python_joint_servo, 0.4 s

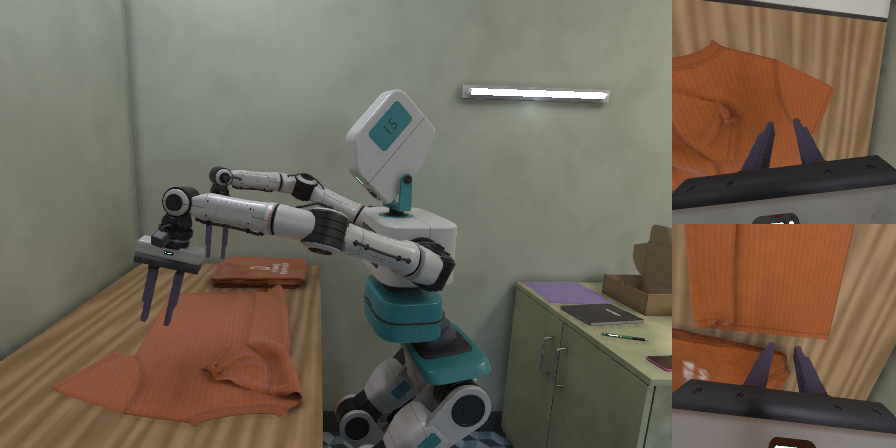R joints 117 24 -113 54 -66 92 -64, 609 -237 139, 9 0 -100, 100 0 9, 36. L joints 114 22 -113 43 -69 84 -72, 672 267 137, 24 0 -97, 97 0 24, 36. Torso joints 202. Base. Camera 431 1175 518, -15 -97 -19, -99 15 3
right.servo_j([2.047, 0.423, -1.964, 0.937, -1.155, 1.603, -1.120])
right.gripper.move(0.036)
left.servo_j([1.991, 0.383, -1.975, 0.742, -1.208, 1.468, -1.263])
left.gripper.move(0.036)
torso.move(0.202)
base.move(0.000, 0.000, 0.000)

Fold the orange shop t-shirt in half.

right.servo_j([2.051, 0.431, -1.964, 0.950, -1.154, 1.603, -1.114])
left.servo_j([1.995, 0.385, -1.975, 0.749, -1.208, 1.470, -1.259])
base.move(0.094, -0.003, -0.080)
